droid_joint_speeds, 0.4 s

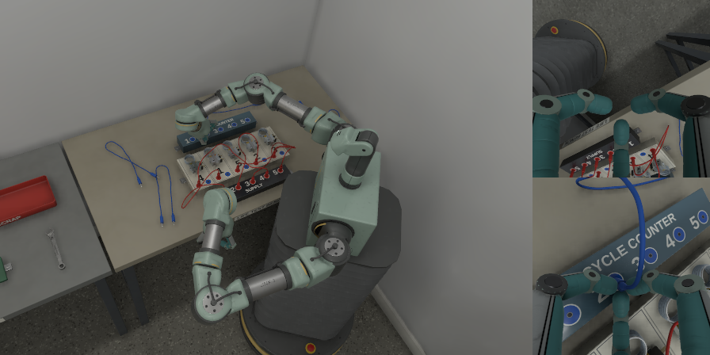R joints 92 30 -112 70 -143 125 15, 555 -363 66, -19 -54 -82, -94 34 0, 7, tips 0 -14 131, 11 8 132, -6 3 128. L joints 91 42 -76 128 -125 126 78, 382 168 186, 0 0 -100, 81 58 0, 24, tips 0 20 133, 17 -10 132, -17 -10 133. Torso joints 378. Base. Camera 251 846 1540, 1 -58 -81, -98 -18 11

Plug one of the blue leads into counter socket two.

[-0.15, 0.42, 0.51, 0.26, 0.28, -0.39, 0.09, 1.00, 0.000, 0.000, 0.000, 0.000, 0.000, 0.000, 0.000, 0.000, 0.000, 0.00, 0.00, 0.00, 0.00, 0.00, 0.00, 0.00, 0.83, 0.000, 0.000, 0.000, 0.000, 0.000, 0.000, 0.000, 0.000, 0.000, 0.000, 0.000, 0.000, 0.000]
